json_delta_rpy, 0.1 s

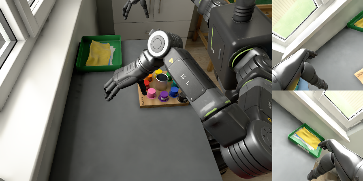R 459 -292 212, 0 0 -100, 100 9 0, 96, tips 15 -12 123, 21 105 124, 4 106 126, -12 107 122, -27 101 104. L 499 247 213, 0 0 -100, -100 0 0, 96, tips 15 12 123, 21 -105 124, 4 -106 126, -13 -107 121, -28 -103 103. Base. Camera 476 671 687, -1 -67 -74, -100 1 0

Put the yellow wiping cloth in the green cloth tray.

{"done": true}
